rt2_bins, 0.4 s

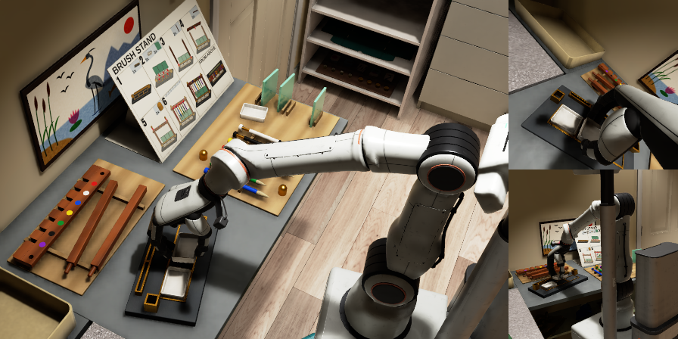R 524 38 980, -12 4 -99, 99 13 -11, 48, tips 21 31 176, 34 100 178, 9 100 178, -15 61 79, -31 59 72. Base. Camera 221 838 2159, 13 -67 -73, -96 -26 7

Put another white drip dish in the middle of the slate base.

0 130 128 122 128 128 128 193 128 128 128 128 128 128 128 128 128 128 128 128 128 128 128 128 128 128
